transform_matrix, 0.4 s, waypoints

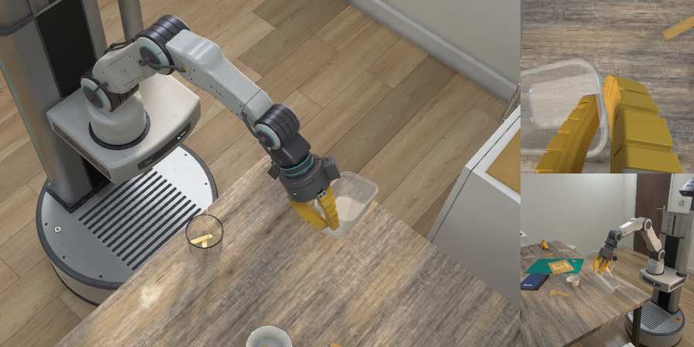R 674 44 175, 60 4 -80, 24 -96 13, 5. Camera 963 -541 1352, -34 41 -85, 74 67 4
matrix: 0.766 0.242 0.596 0.674 0.271 -0.962 0.042 0.044 0.583 0.130 -0.802 0.175; gripper: 0.005

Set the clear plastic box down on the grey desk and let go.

matrix: 0.769 0.238 0.593 0.674 0.263 -0.964 0.046 0.044 0.582 0.121 -0.804 0.075; gripper: 0.000
